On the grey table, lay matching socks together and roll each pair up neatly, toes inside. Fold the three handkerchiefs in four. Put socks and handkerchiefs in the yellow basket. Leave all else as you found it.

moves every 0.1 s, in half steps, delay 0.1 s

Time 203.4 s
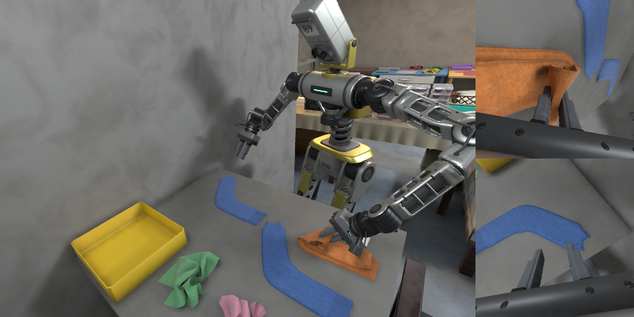C527 R492623495452582470447500585036e532609576 L559650388446572543444431546013e642564380

hold
hold
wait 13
L498500502
L495500506
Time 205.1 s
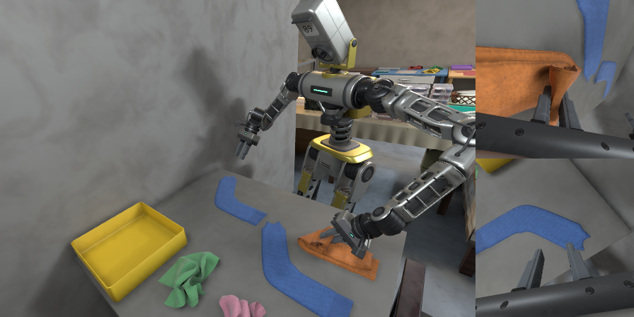C527 R492623495452582470447500585036e532609576 L559650388445571543444430544013e643565380

L491500509
L489500511
L489500509
L493500505
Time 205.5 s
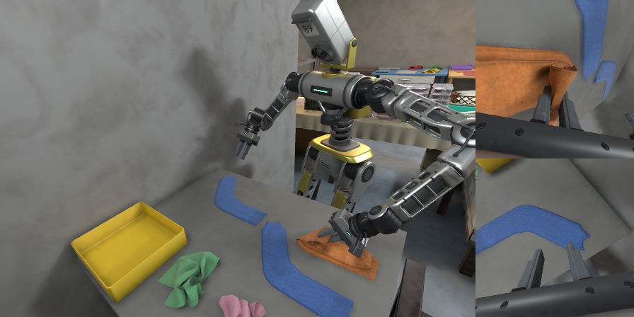C527 R492623495452582470447500585036e532609576 L557650390445571543444430544013e642565380

L498500504
hold
L500500500
hold
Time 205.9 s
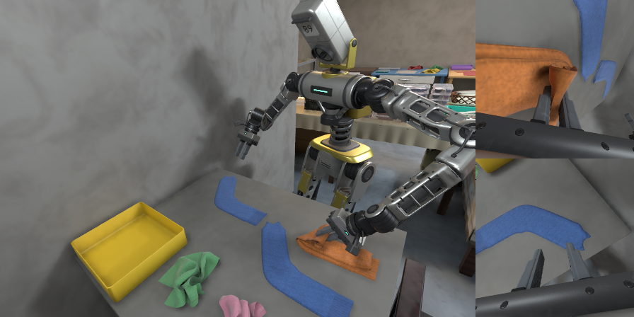C527 R492623495452582470447500585036e532609576 L557650391445571544444430544013e641565379

L500500498500500500533
L504498496
L509494493
L517492486
L524490482500500498500
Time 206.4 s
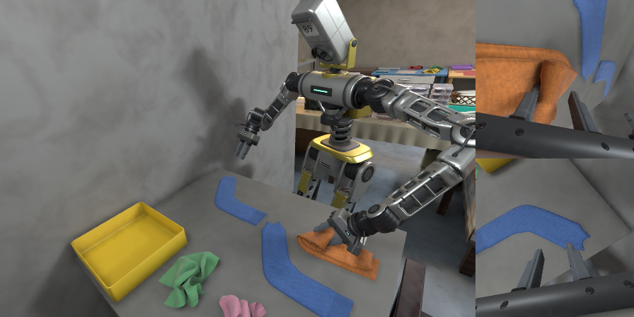C527 R492623495452582470447500585036e532609576 L557650390445571543444430544046e642565380

L519486486495500491500
L511482493489500485500
L504480496484502480500
L502480498482502478500
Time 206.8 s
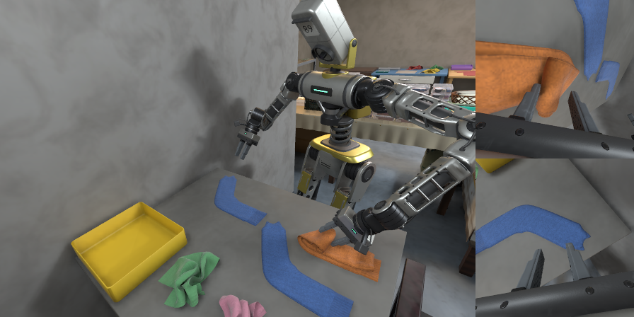C527 R492623495452582470447500585036e532609576 L561647387449576541440435547046e645562380

L500478498480500476500
L500480498480500476500
L498482500482500476500
L496484502482502476500
